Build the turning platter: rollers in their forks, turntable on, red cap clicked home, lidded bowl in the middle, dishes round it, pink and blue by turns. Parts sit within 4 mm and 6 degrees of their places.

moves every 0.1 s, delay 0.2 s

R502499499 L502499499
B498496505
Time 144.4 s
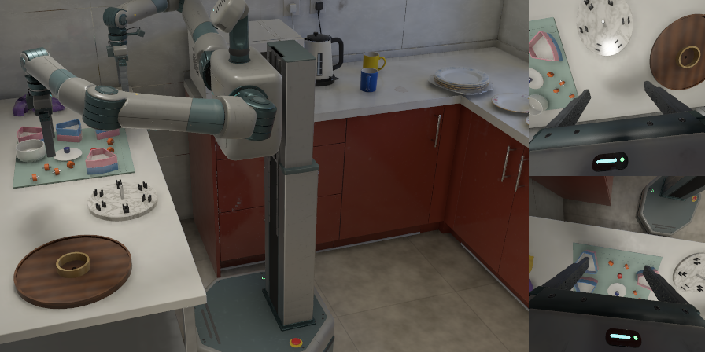C528 R364718820500600500529500404128e421647884 L333715692500600500529500404128e394659634

B494487518
B489474535
B484462549
R501500504 B480453559
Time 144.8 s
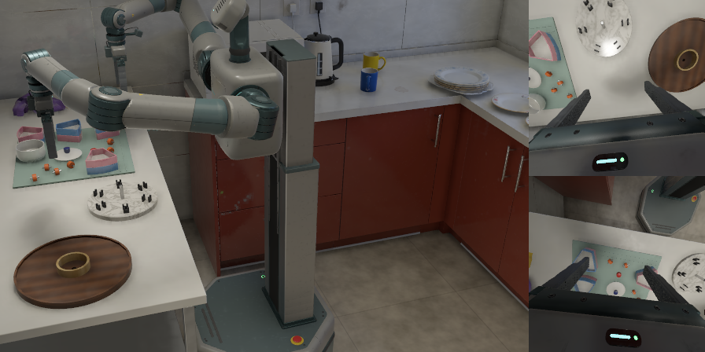C528 R361718819500600500533500405128e418647885 L336716690500600500533500405128e397659634

B479449565
B479449565
B481453561
B484461551
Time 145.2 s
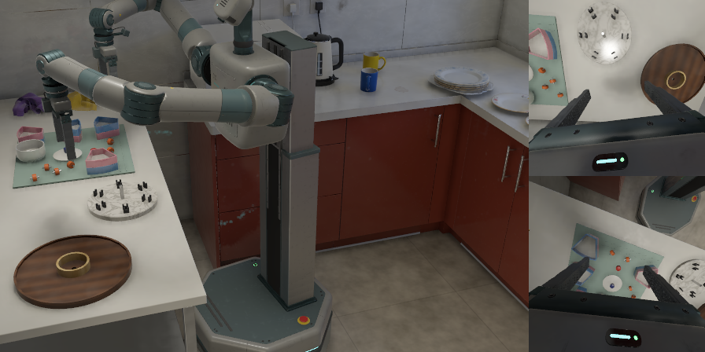C528 R352718818500600500547500412128e395647891 L347715687500600500547500412128e417659640

B489472537
B494485520
hold
hold
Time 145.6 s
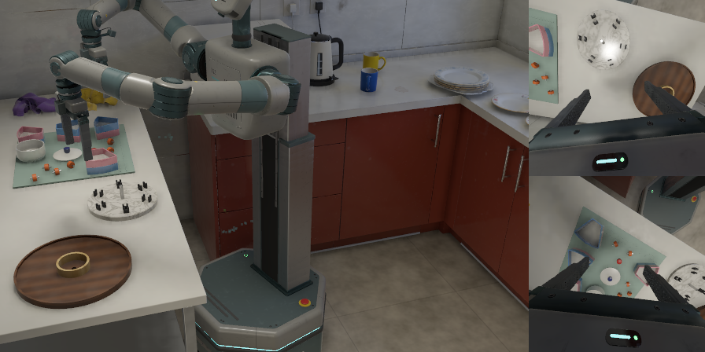C528 R341718814500600500561500420128e374646893 L357715684500600500561500420128e434659649

hold
hold
hold
hold
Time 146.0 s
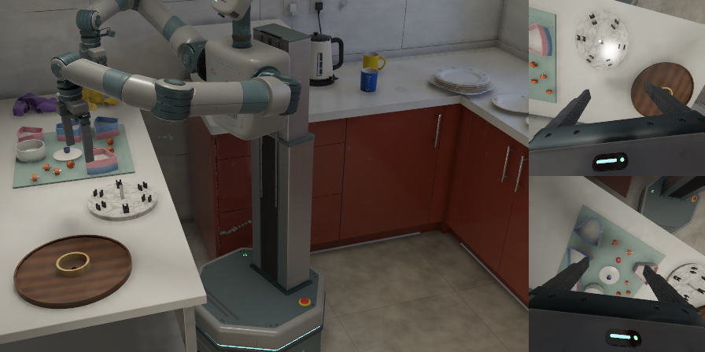C528 R341718813500600500561500421128e372647893 L358715682500600500561500421128e436659649

hold
hold
hold
hold
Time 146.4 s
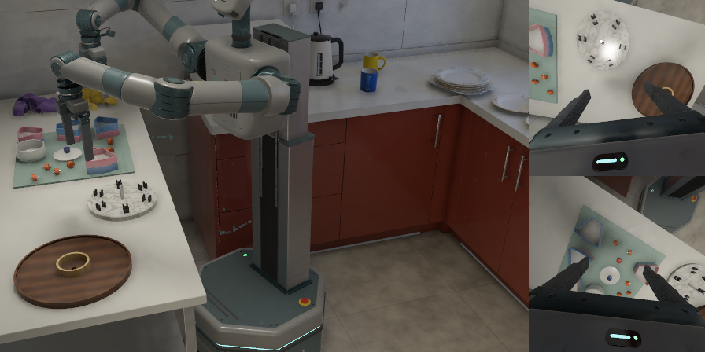C528 R341718814500600500561500421128e372647893 L358715683500600500561500421128e435659650

hold
hold
hold
R502500501500502500500
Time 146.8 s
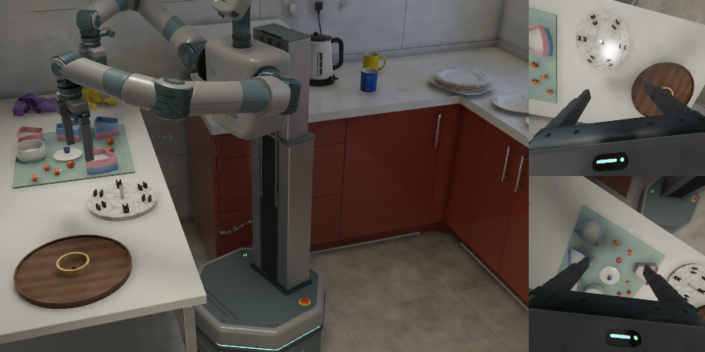C528 R341718814500600500561500421128e372647893 L358715683500600500561500421128e435659650

R501501503500504500500
R501502506500506500500
R501503508499507500500
R501504509499509500500
R501506510499511500500
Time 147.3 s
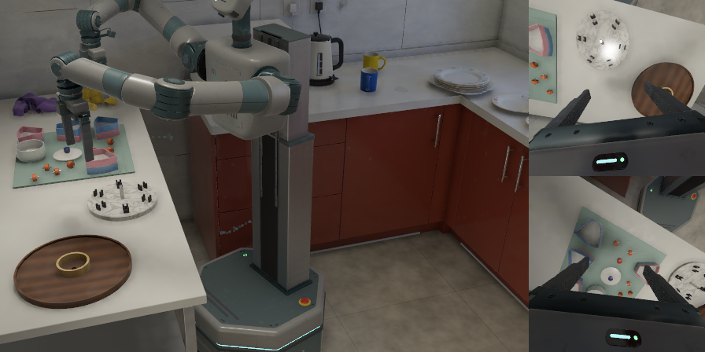C528 R341719814500600500558500418128e372648894 L358715683500600500561500421128e435659650

R501508510500513500500
R501510510500515500500
R501511510500516499500e502517508
R502512509499517499500e501522508
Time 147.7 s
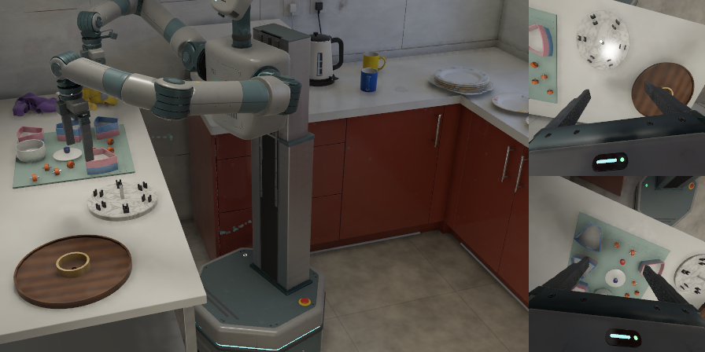C528 R341721818500600498547498412128e374653897 L358715683500600500561500421128e435659650

R502514508499517499500e500527509
R502515507499517499500e499527507
R503516504499517499500e496528503
R503516501500517498500e493531502
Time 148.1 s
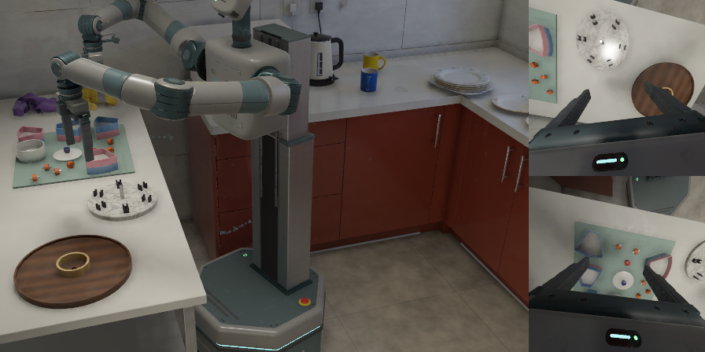C528 R341725821501600497529497404128e375659900 L358715683500600500561500421128e435659650

R503516499500517498500e491531499
R502516497500517498500e491531499
R502515494500516499500e489530496
R501514492501515499500e487528494
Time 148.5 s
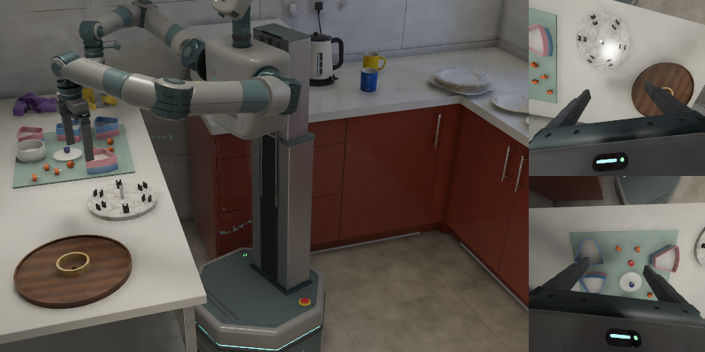C528 R341731822503600496509496400128e374668902 L358715683500600500561500421128e435659650

R501513490501514500500e485525491
R500512489501514500500e485522490
R501510488501513500500e485520489
R500508489502512500500
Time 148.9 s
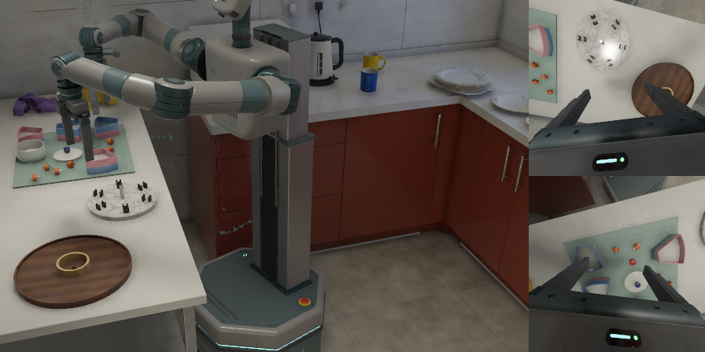C528 R341737819503600496490496401128e371677901 L358715683500600500561500421128e435659650

R500507489502510501500
R500506489502509501500e486514489
R500504489501508501500e488509489 Le498500502
R500503490501508501500e487508489
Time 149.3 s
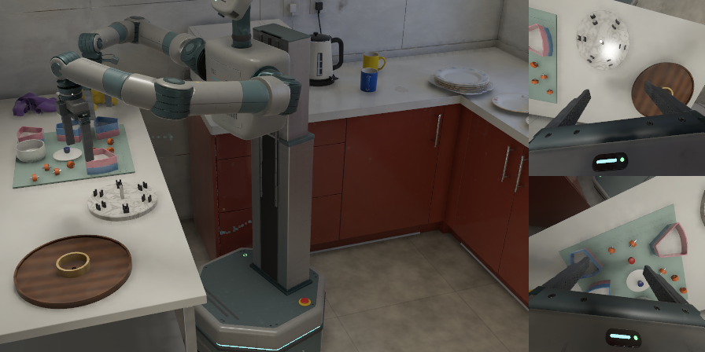C528 R341740816503600497475498403128e367683897 L358715683500600500561500421128e435659650

R499502491501507502500e488507489
R499501492502506502500e489506490
R500500494e491503492
R501500495501503501500e493502494
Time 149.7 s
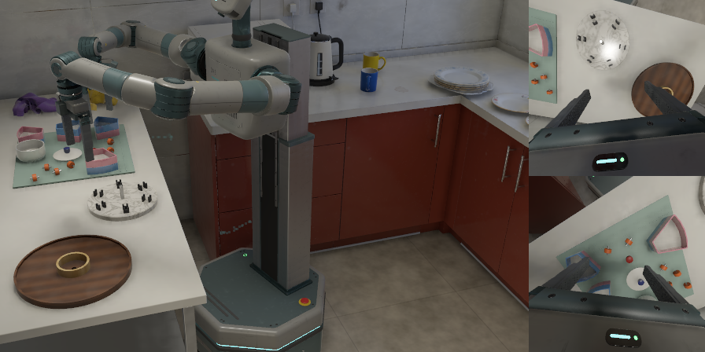C528 R340742812501600499466499406128e363686894 L358715683500600500561500421128e435659650

hold
R501499499
hold
hold
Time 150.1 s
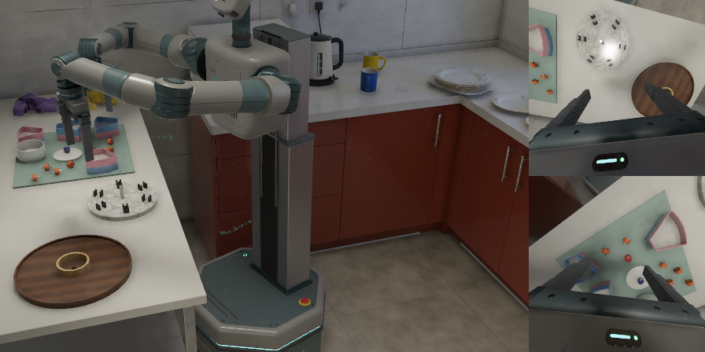C528 R340743810500600500462500407128e361687892 L358715683500600500561500421128e435659650

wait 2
R502498499
R503498499
hold
R502498500
hold
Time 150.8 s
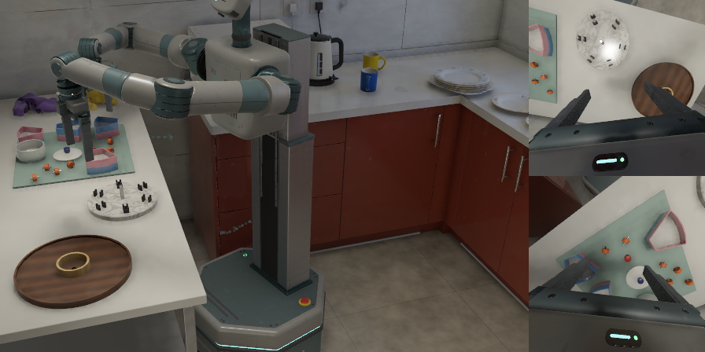C528 R340742810500600500462500408128e361687891 L358715683500600500561500421128e435659650

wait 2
R504507504 L502506488500499500500
R506517509500499500460 L503514474500497500492
R510531516500498500460 L505525458500495500500
R512539519500498500460 L505531448500494500500
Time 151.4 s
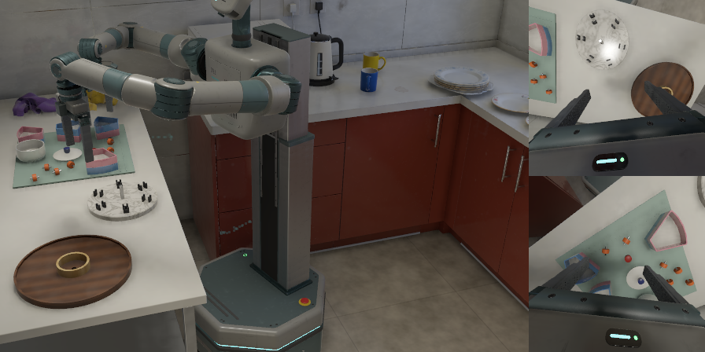C528 R340743811500600500462500408126e361686892 L358716681500600500561500421127e436659649

R512542520500498501460 L506535442500494501500
R510539517500498501473 L505536440500494501500
R507531512 L505537440500494500500
R505522507 L505537440500494500500
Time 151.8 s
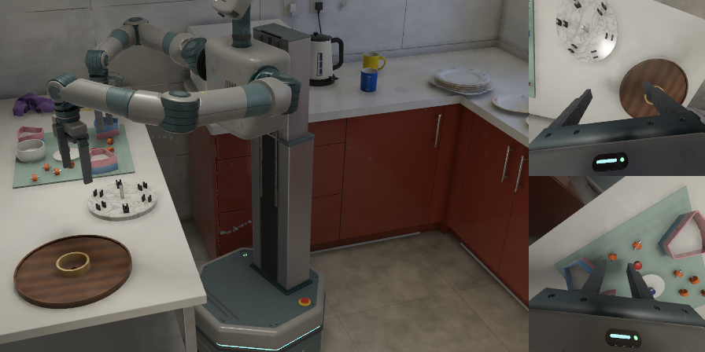C528 R344757817500600500464500407044e367684898 L359727664500600500566500425120e440666643

R503512503 L505539441499493500500
R502505501 L505540442499493501500
L506540443499493501500
L506540443499494501500
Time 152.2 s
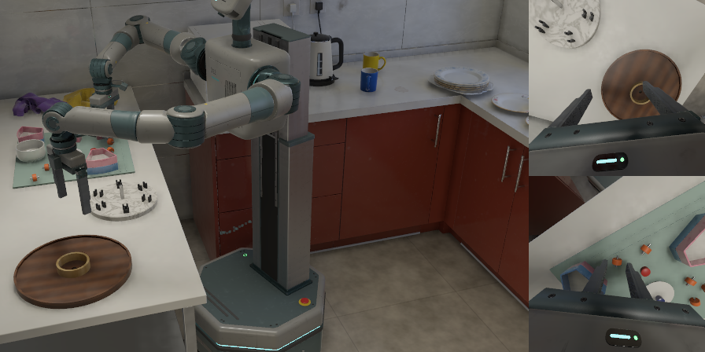C528 R345765820500600500465500406044e370683900 L360741643501600501572500431120e445674638

L505541447499494500500
L504540453499494500500
L503535467
L503528480499497501500
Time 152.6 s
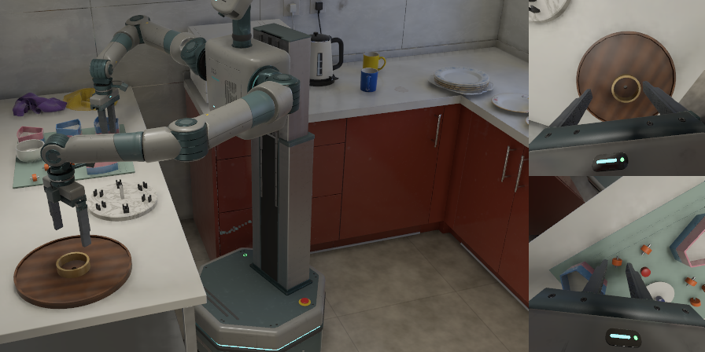C528 R345765820500600500465500406044e370683900 L362755624500600501577500436120e446682636

L502516491
hold
hold
L501499500500500500500
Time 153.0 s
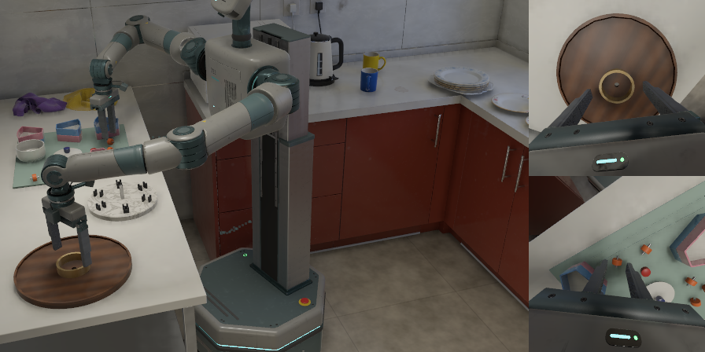C528 R345765820500600500465500406044e370683900 L362764617500600500579500439120e445689637

hold
hold
hold
R501509499 L502499500
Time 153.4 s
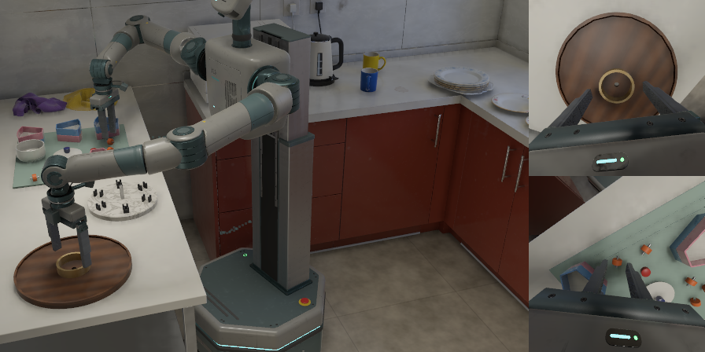C528 R345765820500600500465500406044e370683900 L362764617500600500579500439120e445689637

R501519499499500499500
R502523499
R501520500
R501512500
hold
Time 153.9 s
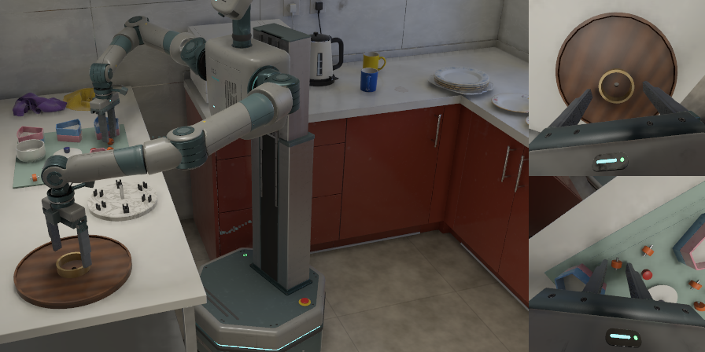C528 R345769819500600500465500406044e369684899 L362764617500600500579500439120e445689637

hold
R502499500500500501460
R502499500500500501460
R501499500500500500460
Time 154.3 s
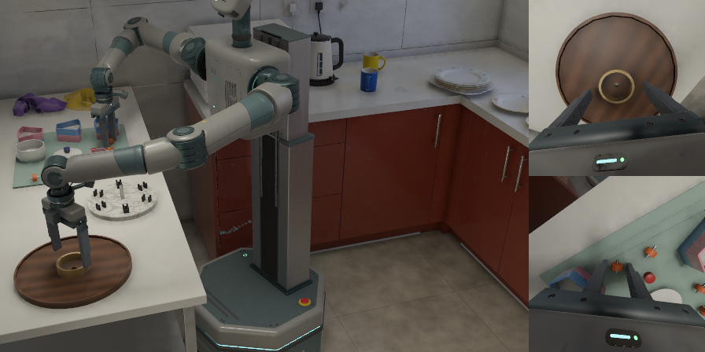C528 R345773819501600499465500406044e369684899 L362764617500600500579500439120e445689637

R501499500500500500490
R501499499500500500490
R501499499500500500490
hold
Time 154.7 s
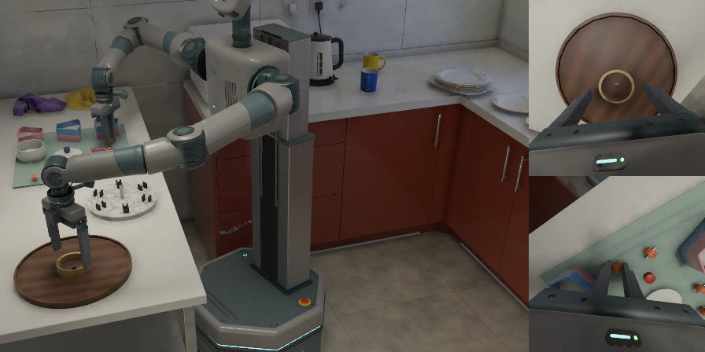C528 R345773819500600499465500406025e369684899 L362764617500600500579500439120e445689637

R501499500
hold
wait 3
R502486498
R504473493
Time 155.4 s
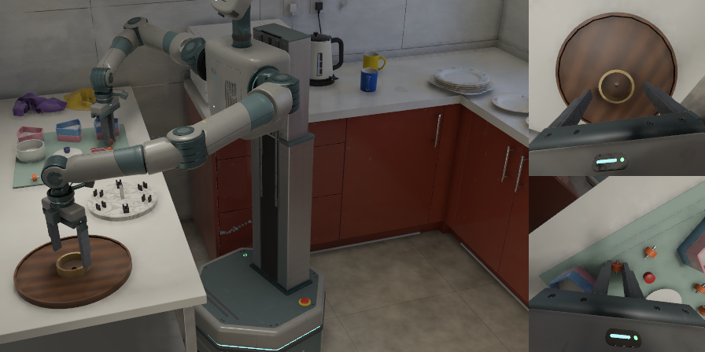C528 R345773819501600499465500406025e369685899 L362764617500600500579500439120e445689637

R508463479500505501500
R512461463500511500500
R516468448501516500500e459527460
R518476440501519500500e452531447
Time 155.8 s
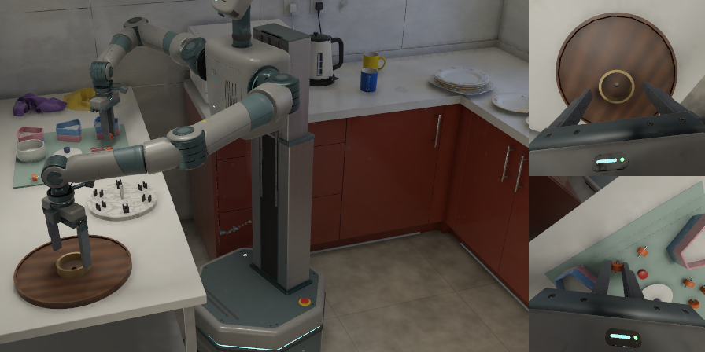C528 R346766817500600499464499407025e368684898 L362764617500600500579500439120e445689637

R520482436501519500500
R521485435500520500500
R521489435500519500500
R521493434499520500500
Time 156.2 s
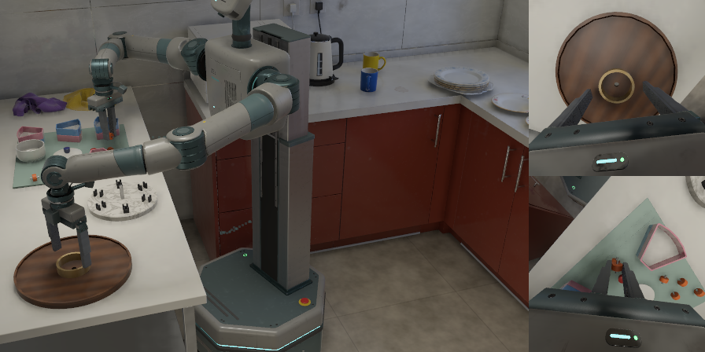C528 R351757798500600500445500416025e354694883 L362764617500600500579500439120e445689637

R521496434499520500500
R521498433499520500500e472511420
R521500434500519500500e477503418
R521501434500519501500e481494420
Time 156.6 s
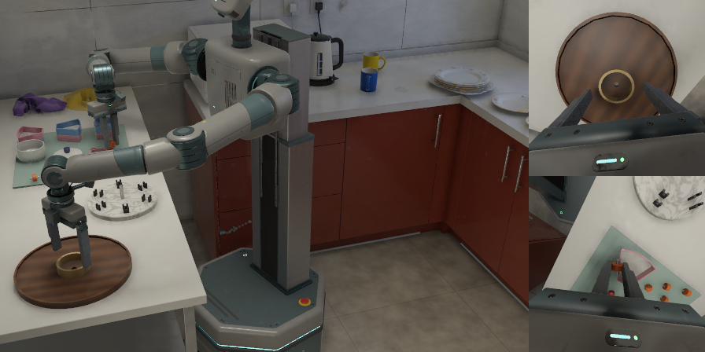C528 R359755773500600500425500433025e340703857 L362764617500600500579500439120e445689637

R521503434500519501500e486493423
R521506435499520501500e493499425
R520510439499519500500e499507431
R518515446499516500500e503513442
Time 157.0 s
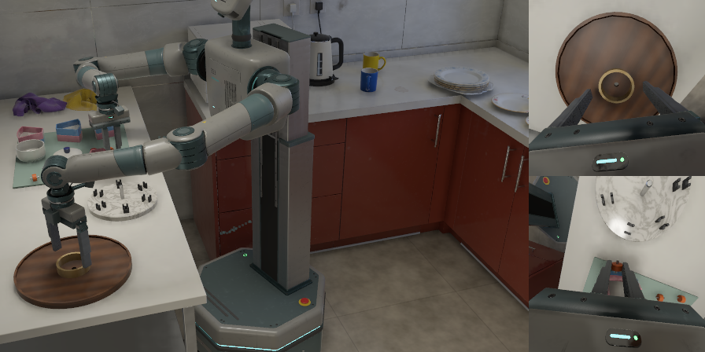C528 R365756750500600501412500452025e333703829 L362764617500600500579500439120e445689637

R512519463499511500500
R507520479
R503514493
hold
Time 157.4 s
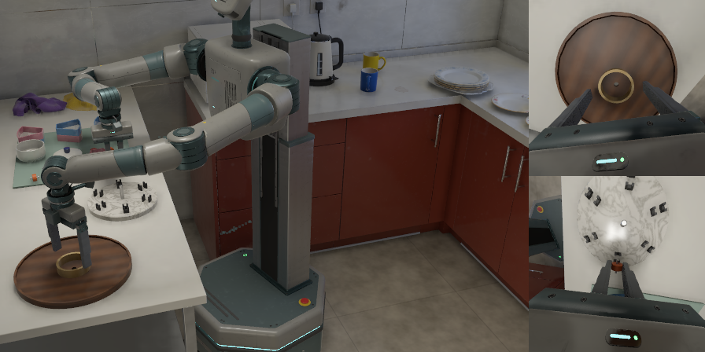C528 R371761732500600501405500468025e333705808 L362764617500600500579500439120e445689637

hold
R501500500
hold
hold
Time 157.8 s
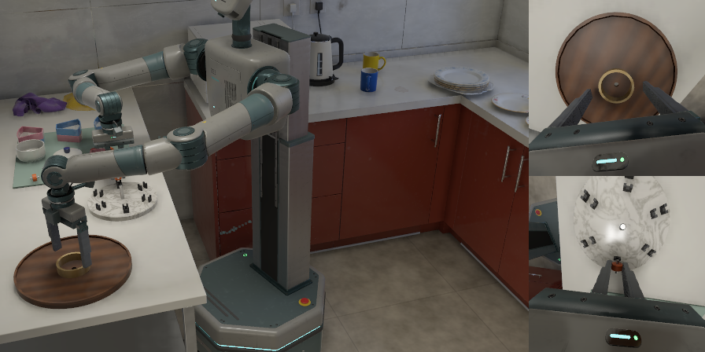C528 R371764731500600500405500469025e334708806 L362764617500600500579500439120e445689637

R501499501
hold
R500499502
hold
hold
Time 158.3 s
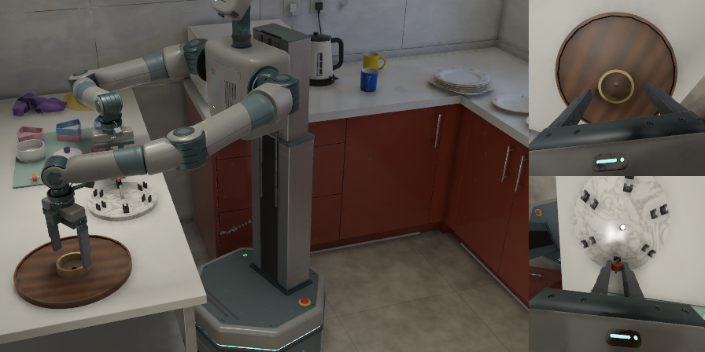C528 R371764731500600500405500469025e334708806 L362764617500600500579500439120e445689637

R501499501
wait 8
R501500500
R502502500
R502504500
R502505500
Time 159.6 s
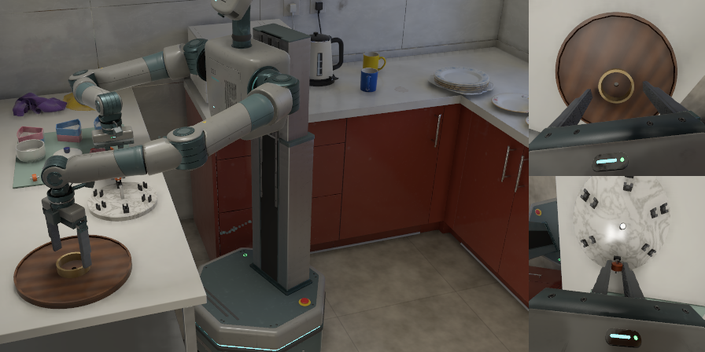C528 R371764732500600500405500469025e334708807 L362764617500600500579500439120e445689637

R501506500500499500500
R501506500
R501506500
R501505500
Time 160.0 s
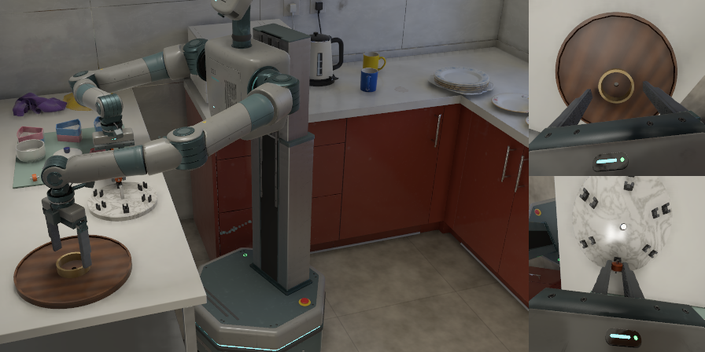C528 R371766731500600500405500469025e334709807 L362764617500600500579500439120e445689637

R501505501
R501506501
R501505500
hold
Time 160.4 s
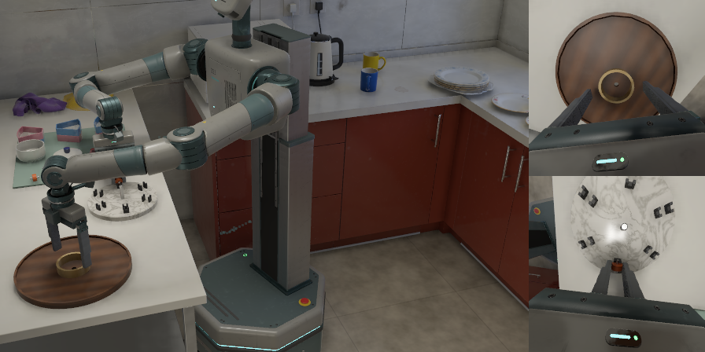C528 R371768731500600500405500468025e334710807 L362764617500600500579500439120e445689637

hold
hold
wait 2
R501499501500500500515
hold
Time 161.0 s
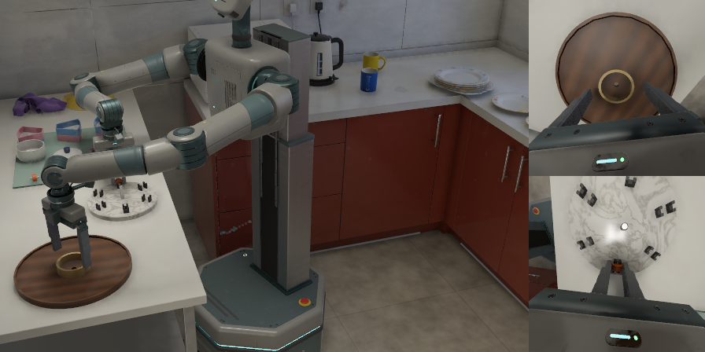C528 R371770731500600500405500468025e334711807 L362764617500600500579500439120e445689637

hold
hold
R501492501
R500478502
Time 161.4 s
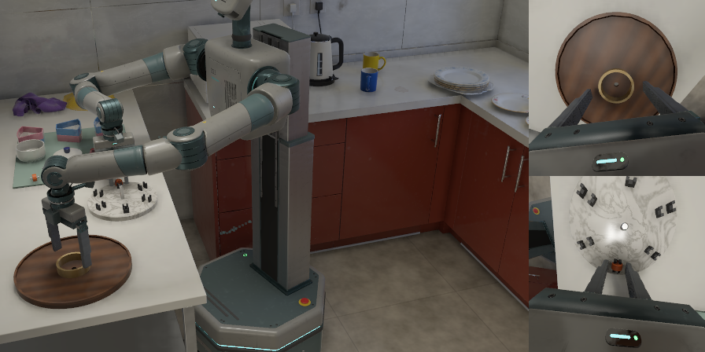C528 R371769731500600500405500468040e334711807 L362764617500600500579500439120e445689637

R497468513500498500500
R490467532500495500500
R485474551500491500504
R481482563500489500500
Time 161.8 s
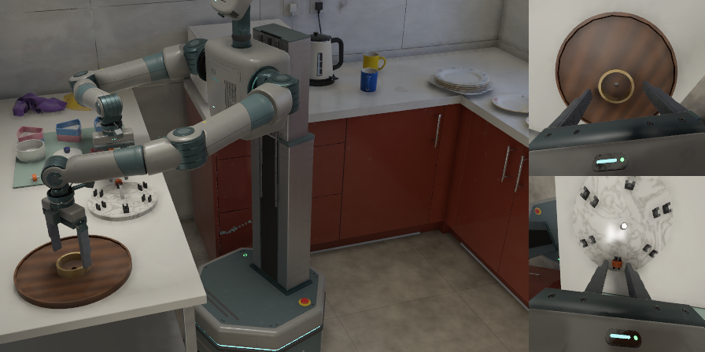C528 R371764732500600500405500468040e334708808 L362764617500600500579500439120e445689637

R480489568500487500500
R479493569501487500500
R479496569501487500500
R479498568501487500500
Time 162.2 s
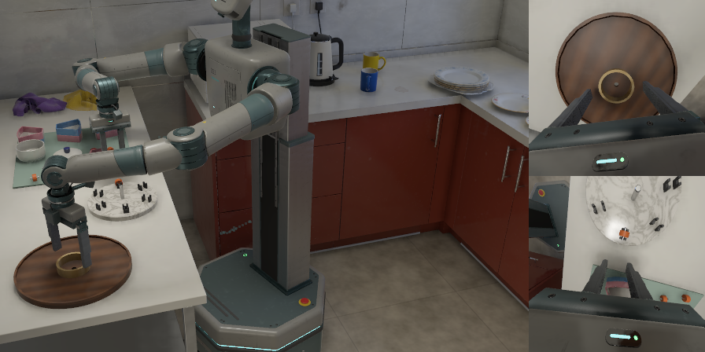C528 R365757752500600499410499457044e333702829 L362764617500600500579500439120e445689637

R480499569501487500500
R480499569500488500500
R481503566500488500500
R482510561500488500500
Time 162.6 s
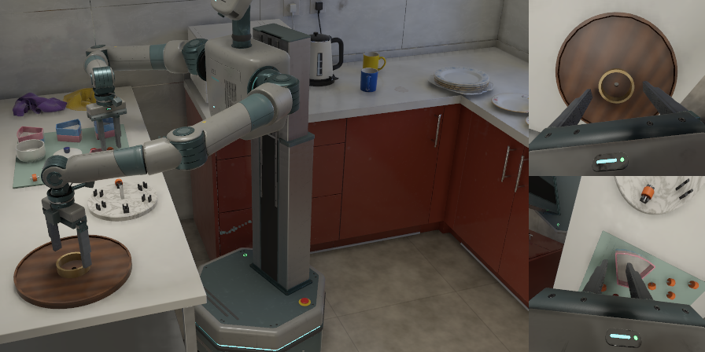C528 R358756772500600500417500445044e340698858 L362764617500600500579500439120e445689637

R486517548501491500500
R491522530
R496519514501498501500
R499511505
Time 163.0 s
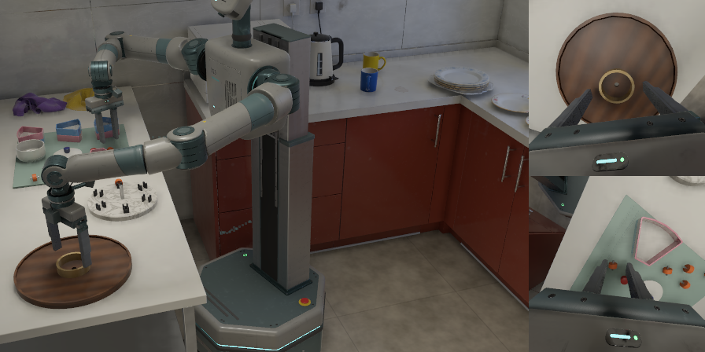C528 R350759796500600499426500433044e353693882 L362764617500600500579500439120e445689637

hold
hold
R502499500500500500500
hold
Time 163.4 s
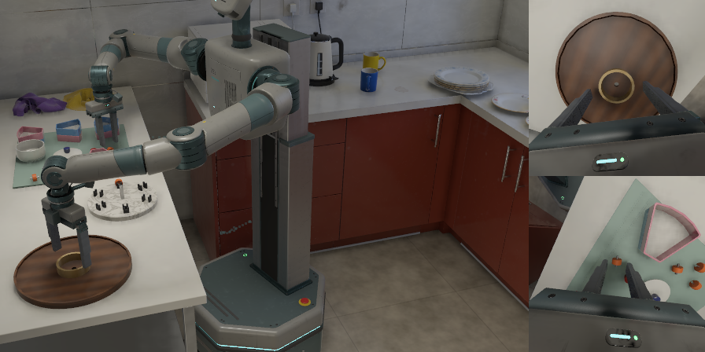C528 R349764800500600500427500431044e355693885 L362764617500600500579500439120e445689637

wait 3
R501499499
R501499498
hold
hold
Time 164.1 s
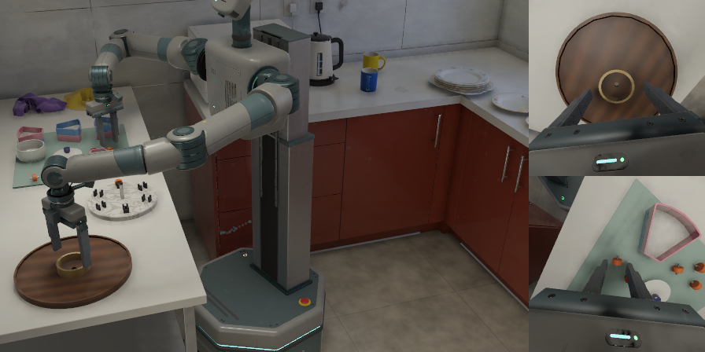C528 R349764800500600500427500431044e355693885 L362764617500600500579500439120e445689637

hold
R502509500500498500500
R502518499500496500500
R502523499
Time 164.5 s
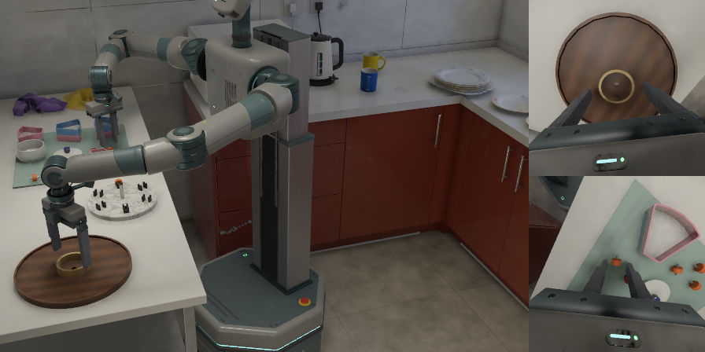C528 R349765800500600500428500431044e355693884 L362764617500600500579500439120e445689637

R502520499
R501512500e498502497
R502505500e498500497
Re498499497
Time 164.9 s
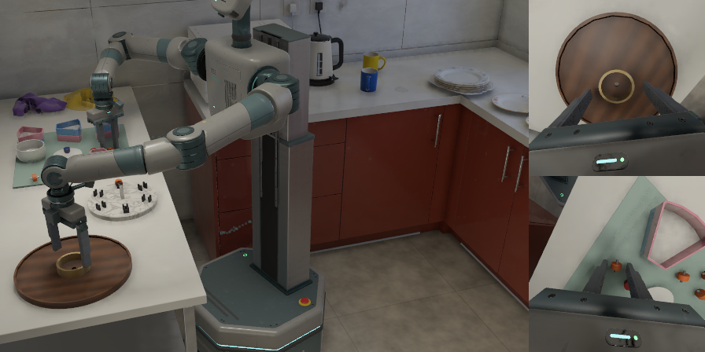C528 R349771799500600500430500429044e355695884 L362764617500600500579500439120e445689637

R501499500500499500460
R501499500500499500460
R501499500500500500464
hold
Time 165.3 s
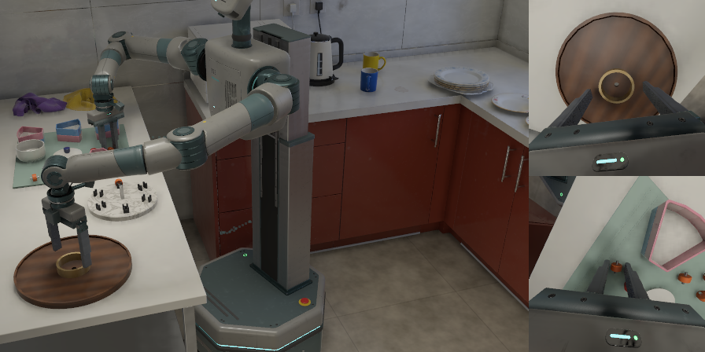C528 R349773799500600500430500428025e355695884 L362764617500600500579500439120e445689637

hold
hold
R503486497500499500500
R505472493500498500500
R511458481500495501500
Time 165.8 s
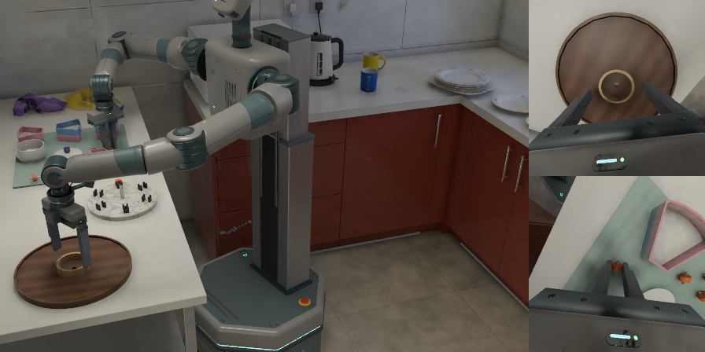C528 R349773799500600500430500428025e355695884 L362764617500600500579500439120e445689637

R518453468500492500500
R525460456501490500500
R529471447501490500500e462508435
R532485442501490500500e462510425
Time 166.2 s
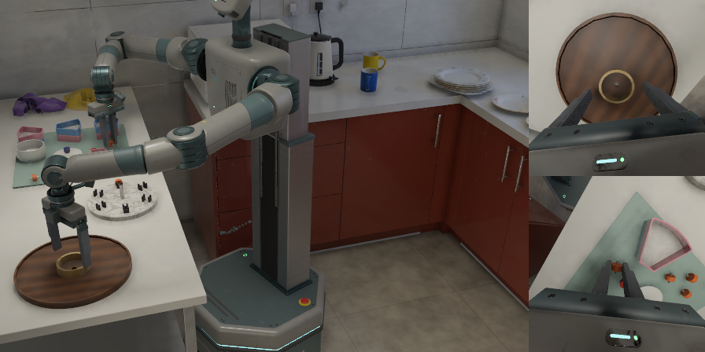C528 R352761794500600499434499425025e351694879 L362764617500600500579500439120e445689637

R534493439500489500500e466511420
R535498439500489500500
R535499438499489500500
R535501438499490500500
